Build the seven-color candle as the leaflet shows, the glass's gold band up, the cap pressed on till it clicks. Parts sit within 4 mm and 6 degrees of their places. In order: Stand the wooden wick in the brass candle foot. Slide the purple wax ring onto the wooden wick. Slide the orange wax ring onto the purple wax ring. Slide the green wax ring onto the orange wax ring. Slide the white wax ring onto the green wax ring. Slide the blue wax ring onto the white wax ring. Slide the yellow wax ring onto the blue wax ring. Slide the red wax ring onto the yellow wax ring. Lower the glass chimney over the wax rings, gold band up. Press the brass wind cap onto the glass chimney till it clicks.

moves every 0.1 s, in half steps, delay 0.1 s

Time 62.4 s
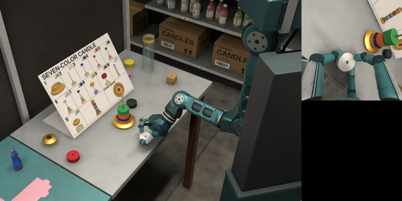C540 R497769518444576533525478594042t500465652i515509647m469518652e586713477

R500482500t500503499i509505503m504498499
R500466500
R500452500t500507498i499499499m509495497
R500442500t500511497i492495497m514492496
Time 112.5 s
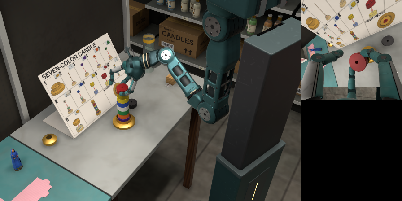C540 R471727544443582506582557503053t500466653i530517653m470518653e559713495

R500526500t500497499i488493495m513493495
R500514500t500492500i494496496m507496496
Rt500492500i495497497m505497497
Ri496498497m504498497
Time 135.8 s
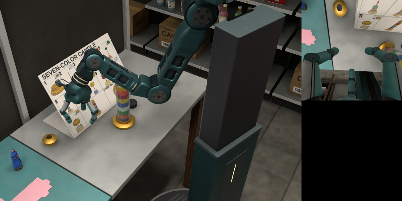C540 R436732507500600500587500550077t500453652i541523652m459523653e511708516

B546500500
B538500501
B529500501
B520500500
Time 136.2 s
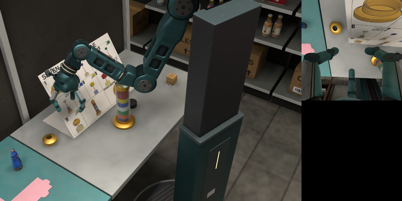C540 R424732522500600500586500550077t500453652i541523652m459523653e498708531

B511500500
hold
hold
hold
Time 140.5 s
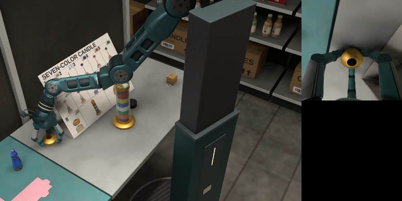C540 R399772513500600500567500574053t500465653i530517653m470517653e475697532

Rt500521492i473485487m527484487
Rt500521492i473485487m528484487
hold
R500492500
R500482500
R500464500
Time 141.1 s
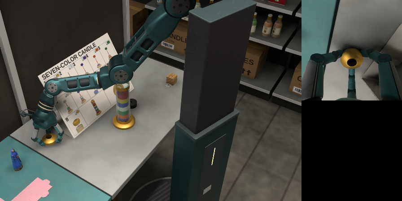C540 R399771513500600500567500574051t500466652i529517652m471517652e475697532

R500450500
R500442500
R502442502m527485487
R500450500
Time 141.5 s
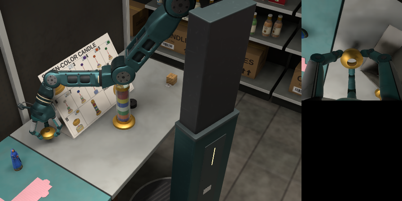C540 R399761513499600500567500574051t500466652i529517652m471517652e477698532

R500462500
R500480500
R500492500
hold
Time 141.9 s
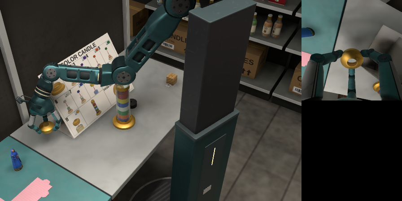C540 R399754513500600500567500574051t500466652i529517652m471517652e477699532

hold
R499492488
R501480475
R511460469500502500500
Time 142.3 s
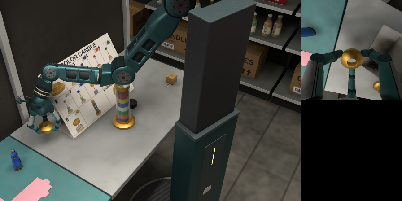C540 R399754512500600500567500574051t500466652i529517652m471517652e477699532

R526444471500504500500
R542436486502506500500
R552434503500508500500
R550444521500510498500
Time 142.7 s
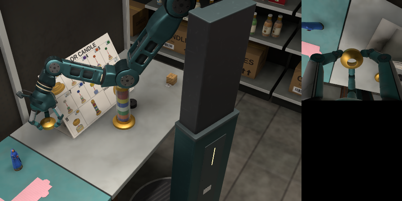C540 R405741507499600501570500572051t500466652i529517652m471517652e480700530

R541458536500510498500
R531472536500508498500
R523482528
R514492515500502498500
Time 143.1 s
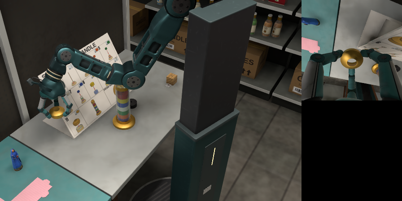C540 R414733513499600500574501567051t500466652i529517652m471517652e486704532

hold
hold
hold
hold
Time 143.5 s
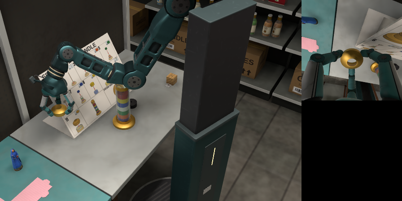C540 R415732514500600500574500567051t500466652i529517652m471517652e487704533

B494500500
R500498502 B484500500
B472500500
B462500500
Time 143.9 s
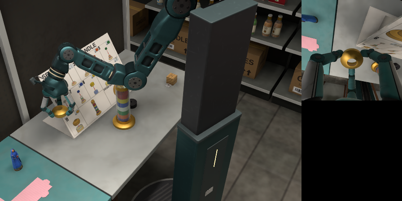C540 R417733512501600499574500567051t500466652i529517652m471517652e488704530

B452500500
B444500500
B437500501
B433500501
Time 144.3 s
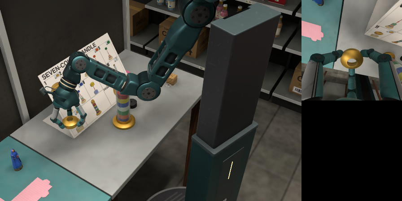C540 R431732495500600500574500567051t500466652i529517652m471517652e500704516

B432500500
Ri473486487m527486487 B432500500
Ri473486487m527486487 B434500500
Ri473486487m527486487 B439500500
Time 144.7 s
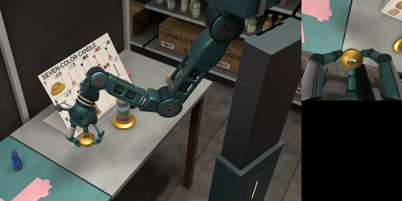C540 R449732472500600500574500567051t500466652i529517652m471517652e518704494

Ri472486487m528485487 B446500500
Ri472486487m528485487 B453500501
Ri472486487m528485487 B462500501
Ri472486487m528485487 B473500500
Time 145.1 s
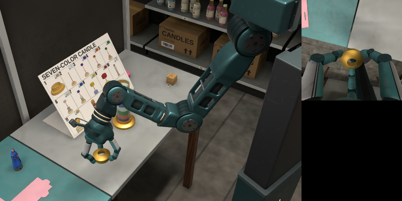C540 R462732456500600500574500567051t500466652i529517652m471517652e533704475

Ri472486487m528486487 B485500500
Ri472486487m528486487
R495502505i472486487m528486487
Ri472486487m528486487
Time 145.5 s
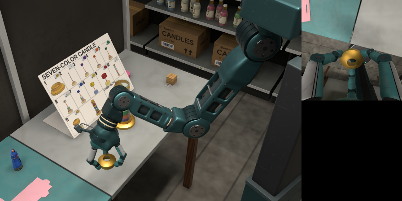C540 R467732450500600500574500567051t500466652i529517652m471517652e538704469

Ri472486487m528486487
Ri472486487m528486487
Ri472486486m528486487
Ri472486486m528486487
